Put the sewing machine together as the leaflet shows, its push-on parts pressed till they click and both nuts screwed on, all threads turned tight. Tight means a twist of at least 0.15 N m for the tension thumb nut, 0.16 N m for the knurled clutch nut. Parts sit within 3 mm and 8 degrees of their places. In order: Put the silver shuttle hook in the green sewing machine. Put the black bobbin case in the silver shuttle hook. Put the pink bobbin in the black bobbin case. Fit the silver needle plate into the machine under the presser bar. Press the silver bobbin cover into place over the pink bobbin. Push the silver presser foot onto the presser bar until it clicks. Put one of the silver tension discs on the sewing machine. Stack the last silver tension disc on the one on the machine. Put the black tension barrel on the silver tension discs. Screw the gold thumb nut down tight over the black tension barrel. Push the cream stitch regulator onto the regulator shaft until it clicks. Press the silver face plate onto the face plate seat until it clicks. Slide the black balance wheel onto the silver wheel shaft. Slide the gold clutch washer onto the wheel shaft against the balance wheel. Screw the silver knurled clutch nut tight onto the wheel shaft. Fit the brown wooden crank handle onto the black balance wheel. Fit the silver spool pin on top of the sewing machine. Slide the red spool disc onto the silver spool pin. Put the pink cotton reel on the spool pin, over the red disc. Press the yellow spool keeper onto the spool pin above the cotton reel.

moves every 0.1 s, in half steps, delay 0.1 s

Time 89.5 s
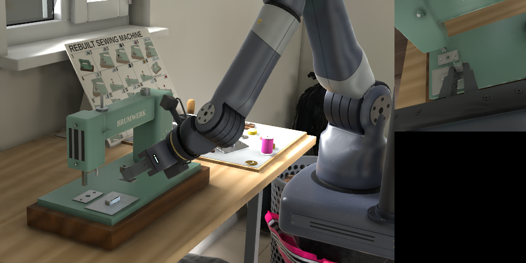C517 R473609538427557537546501589014e549503543

R446520478
R458524499
R469524515
R483518519
R493510517
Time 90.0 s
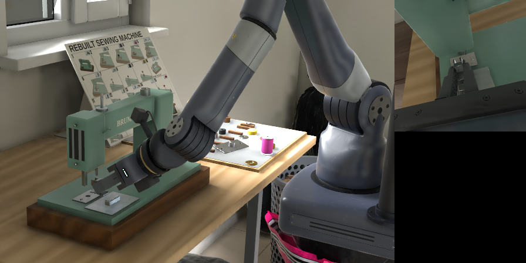C517 R459615534427557537546501589014e540511539

R501504510
hold
hold
hold
R498498502
R496498502
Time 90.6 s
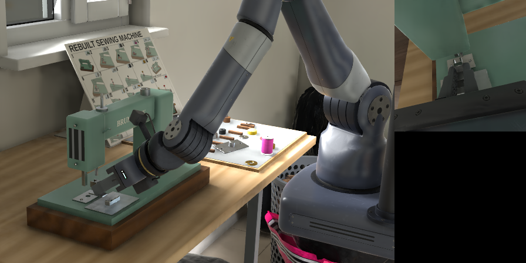C517 R459616535427557537546501589014e539511539

R494498504500502498500
R492498505
R490498505
R491500507
R491500507
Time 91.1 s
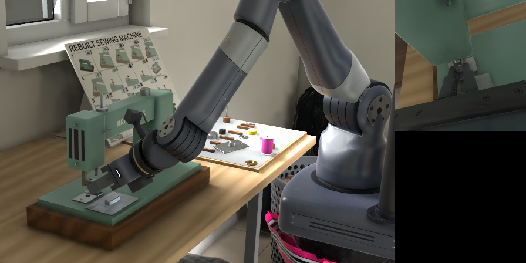C517 R456616536428558538546500589014e538512540

R493498507
R494498504
R496498504
R498498504
hold
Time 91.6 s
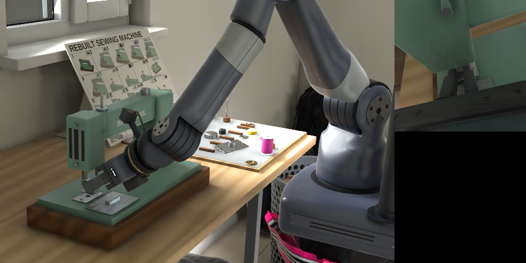C517 R454616537428558538546500589014e536512541

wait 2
R500498502
R496498502
R494498504
R493498507
R489498507
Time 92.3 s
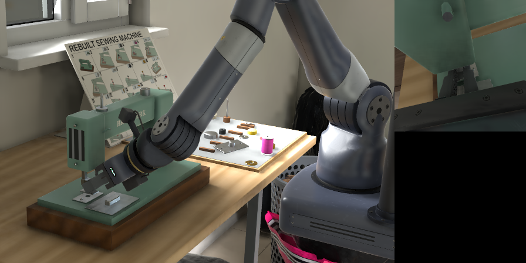C517 R454616537428558538546500589014e536512541

R487498509
hold
R487498507
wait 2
R494498504
R500498500500500502510
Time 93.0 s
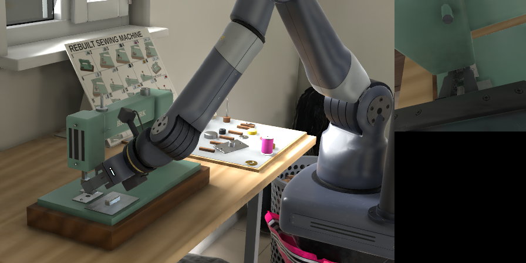C517 R454616538428558538546500589014e536513541

R502498500
hold
hold
hold
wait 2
R508494499
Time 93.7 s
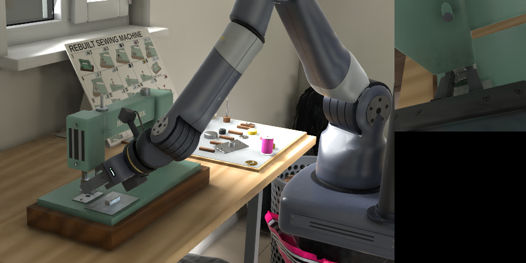C517 R454616537428558538546500589024e536512541

R518490495
R533482491500498500500
R548478494
R563476505
R574480518
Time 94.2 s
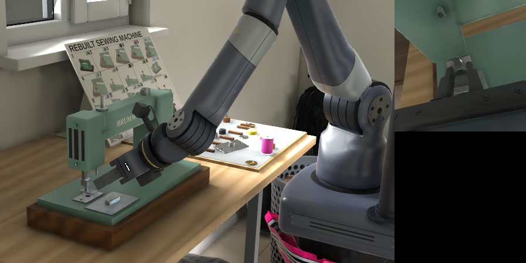C517 R460613536427558537546500589024e541509541

R583480538
R585482555500502500500
R582484570502506500500
R579484580502512500503
R575482588502520498500
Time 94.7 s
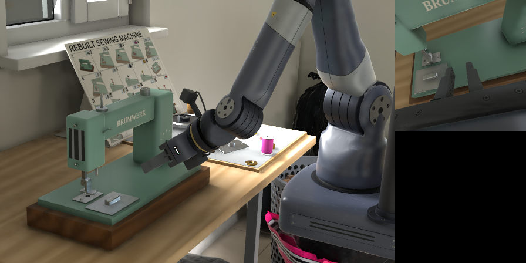C517 R484608550428557539548500588024e554499548

R572482595504528498503
R570484599504532496500
R568484599504536494500
R564482603503540492500
R562482603501540490503
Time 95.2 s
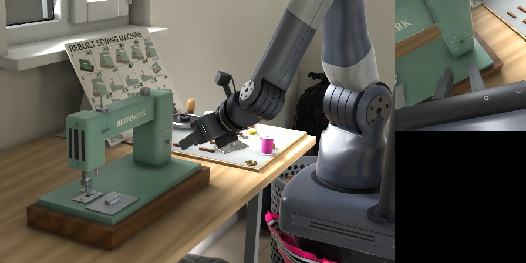C517 R503603575444559558570496572028e565492558

R560482604497542488500
R558482604493544487500
R556486604491544485500
R554488604487546485500
R550490604483546485500
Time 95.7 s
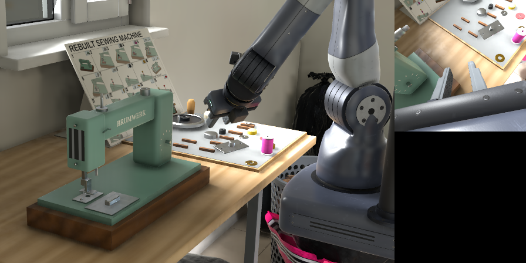C517 R519599603477567570591489540031e575489570

R546492605477546486504
R542498603473544486500
R538502603471544488505
R536508603467544493500
R534512602464542497500
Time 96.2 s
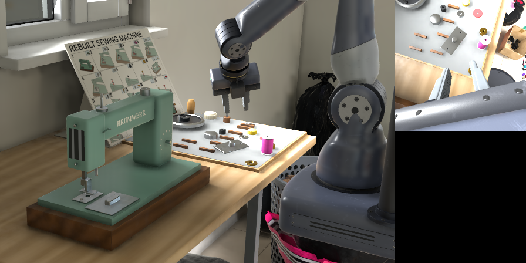C517 R530599631513584553598482504036e577488578

R530516602462540499500
R526518602460538503500
R524522600460534507500
R524524600463532511500
R522526597465528515500
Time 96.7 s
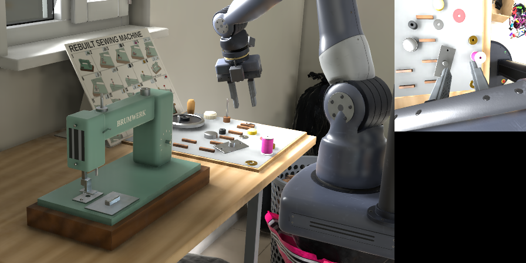C517 R538604658523597511595480476036e568494598

R520530597465524517500
R520532597468522521500
R518532597472520522500
R518532595476516522500
R518536597480514524500
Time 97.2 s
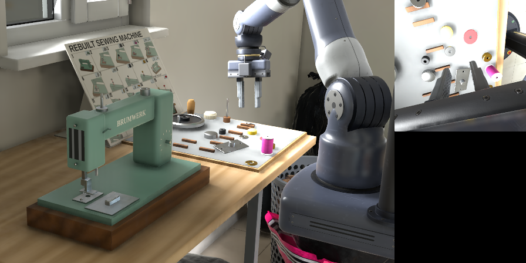C517 R542612684504597477591487462036e567509628

R518538597484512523500
R515538593488508521500
R515536583491506517500
R514532569497504510500
R510524547
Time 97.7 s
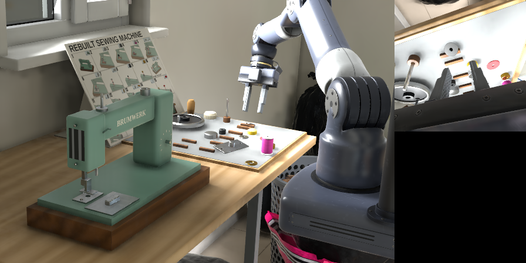C517 R547622709484592464589498455036e573536652

R506516526
R503506510
R500500502500500500500
hold
R500498498
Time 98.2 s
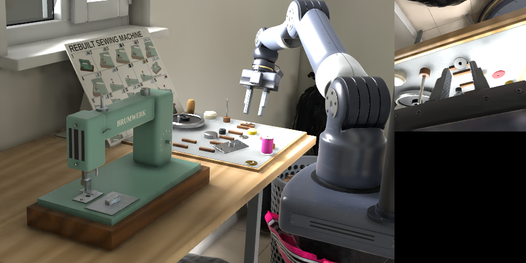C517 R548625715483592464589499455036e574546657

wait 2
R500498496
hold
R500496496
hold
R500498498
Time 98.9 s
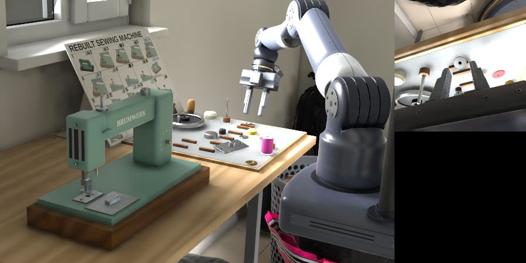C517 R548625714483592464589499455036e574545657

hold
R500504496
R497514492498500502500
R495522488
R495528486
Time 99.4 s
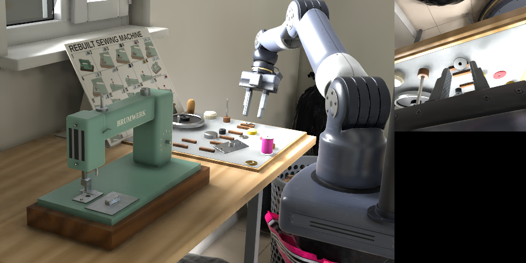C517 R547627714483591463589499455036e574546657

R495524488
R497516490
R498508494
hold
R500500498498500500464
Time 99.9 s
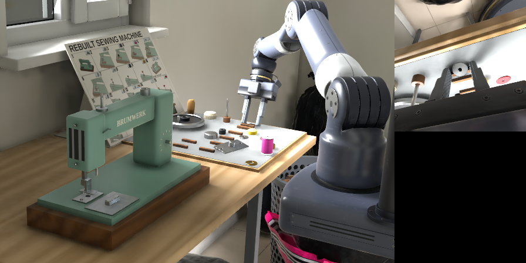C517 R546632712482591463589499455036e573546657

hold
R500500498500500500500
hold
hold
hold
R500494496
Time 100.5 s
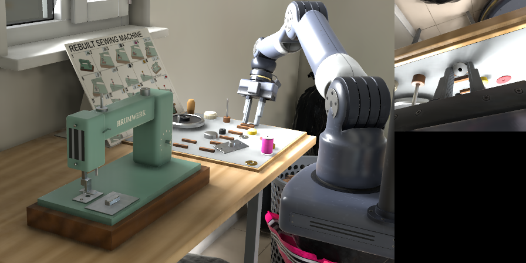C517 R546632712482591463589499455026e573547657

R498486494
R491474485
R484466471
R472460452
R463458437
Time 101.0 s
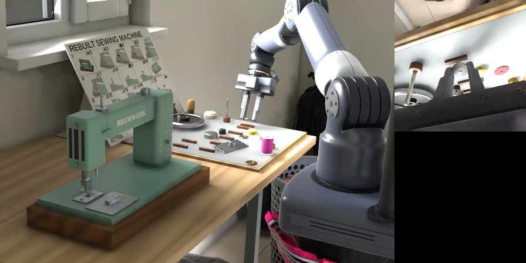C517 R543627707482591463589499455026e572541655

R456454425
R452452422
R449450418
R451450416
R451448416500498500500
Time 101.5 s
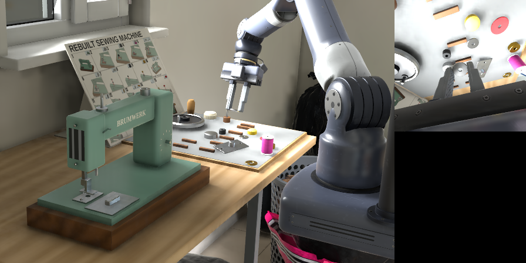C517 R530615686482591463589499455026e567522641

R451448416502494500500
R453446415504490502500
R455446415504486502500
R455446417506484502500
R455446419508482499500
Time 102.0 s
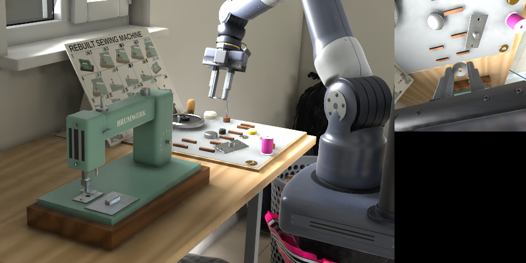C517 R518601663485592465593501463026e564506622

R457444417508480499500
R457444417508478499500
R459444419508478501500
R459444417510480501500
R459444417510480499500
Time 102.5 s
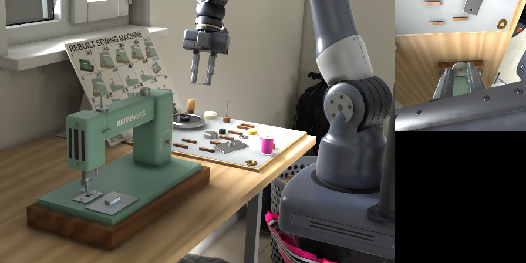C517 R506586641491595471598503481026e564497603

R461446417510478499500
R461448415510478499500
R461452415510480499500
R459456411510480499500
R459460409510480501500
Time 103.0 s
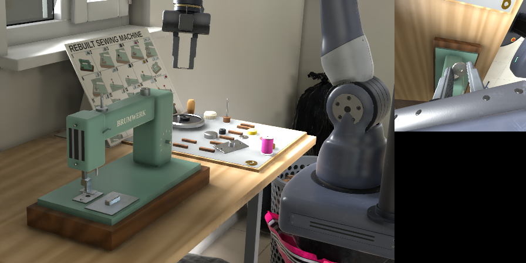C517 R495572617497598481600503501026e566492589

R459466409510482501500
R457474409510482499500
R454482407510484499500
R452488405510484499500
R452492405510486501500
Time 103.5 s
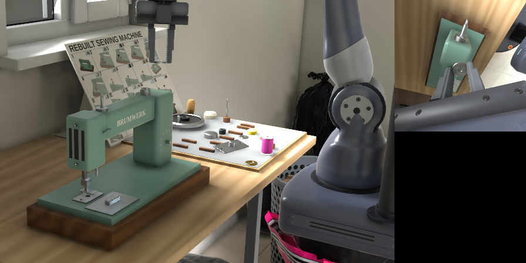C517 R484565595500600490599502517026e565491580

R450498406508488501500
R448502406506488502500
R449506410506490500500
R451512410504492500500
R451516414502496502500
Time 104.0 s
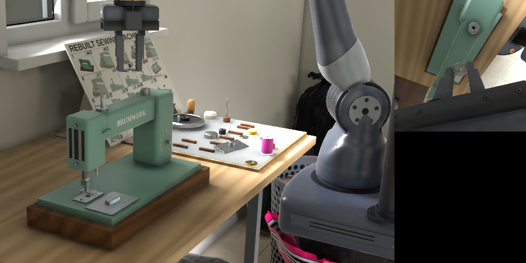C517 R469565566501600499596499529026e553495572

R456516425500498502500
R465514439
R477512460
R488508477
R495504490
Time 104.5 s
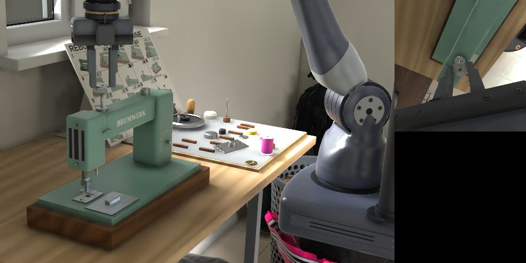C517 R460569550501600500595499531026e542502565

R500500498
hold
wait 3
R504498504
hold
R504498504
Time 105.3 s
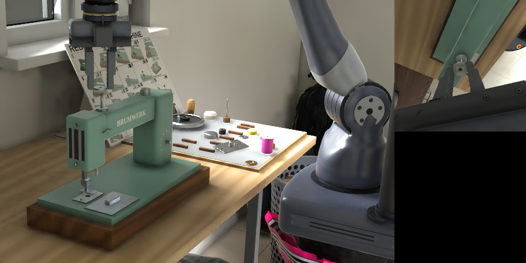C517 R459570548500600500595500531026e541502565

hold
hold
R502500502
R502502502
R504506504
R504508504
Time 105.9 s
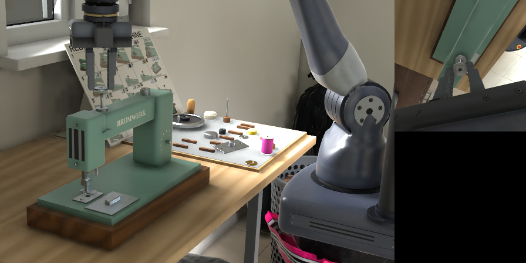C517 R459570549500600500595500531026e541502565

R504508502
R502508502
R502508502
R502508502
R504508502
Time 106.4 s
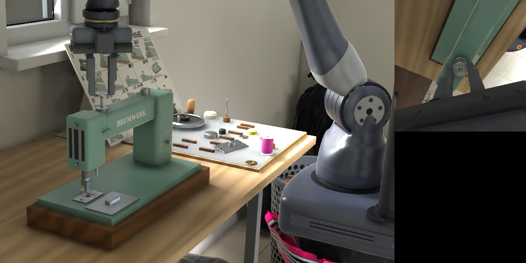C517 R459573549500600500595500531026e541502565

R504510502
R502508502
R502508502
R502508502
R502508502
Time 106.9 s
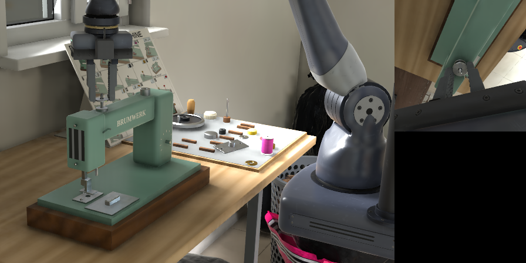C517 R459576549500600500595500531026e541502565

R502508502
R502508502
R502508502
R502508502
R502506502
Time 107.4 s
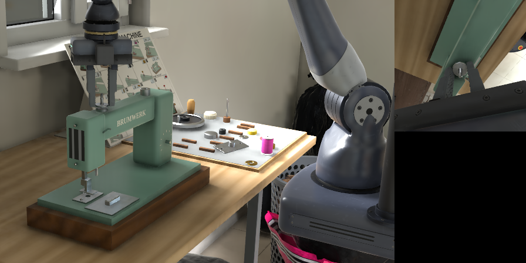C517 R459579549501600500595500531026e540503565

R504504502
hold
R502502500
hold
hold
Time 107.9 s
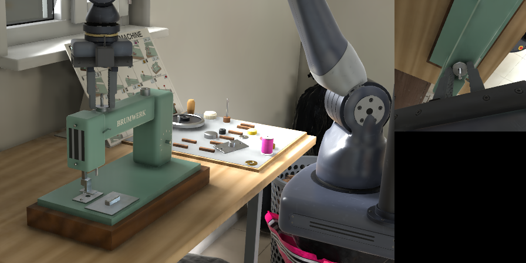C517 R459579549500600500595500531026e540503565

R502498502
hold
hold
hold
R502498502500500500511
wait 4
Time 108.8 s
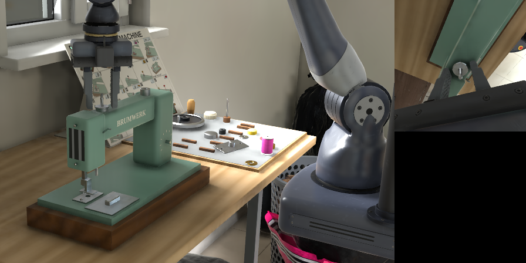C517 R459579549501600500595499531037e540503565

hold
R502492500
R504482502
R506464506
R507448513
R515438531
R524438550
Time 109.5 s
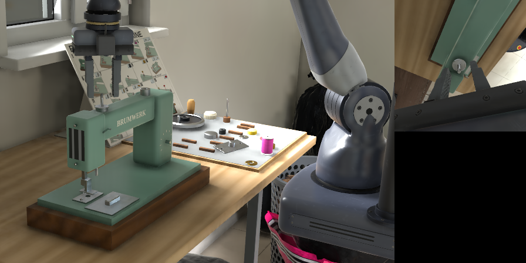C517 R460572550500600500595500531037e542502565

R536446571
R543460585502500498500
R546476593
R548492597
R552506598502500500500
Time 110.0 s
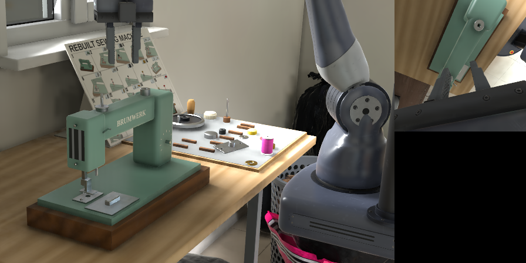C517 R469560570501600500595499531037e552496572

R554518596502500500503
R555526592502500500500
R555532592
R555536590502500500500
R553540586
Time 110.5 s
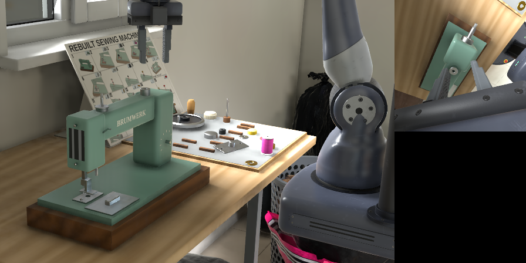C517 R483566596501600501595499531040e563492579

R555544586
R555546584
R555548584
R555550580
R557552582
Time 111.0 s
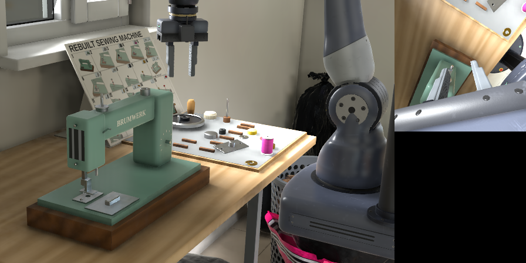C517 R497578619501600501595499531040e568491584

R555552580
R555554580500500500500
R554554578
R554554576
R554556576500502500500
